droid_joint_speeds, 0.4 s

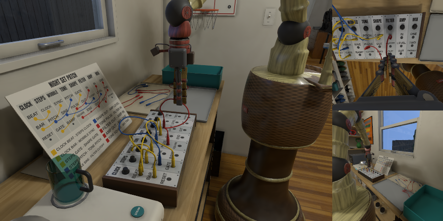R joints -28 22 28 79 2 51 -136, 584 300 1026, -3 1 -100, -30 -95 -1, 2. Torso joints 288. Base. Camera 687 1012 1318, -7 -90 -42, -100 8 0

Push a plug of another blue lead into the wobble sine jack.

[0.23, 0.48, -0.26, -0.57, 0.10, 0.50, -0.27, 1.00, 0.000, 0.000, 0.000, 0.000]
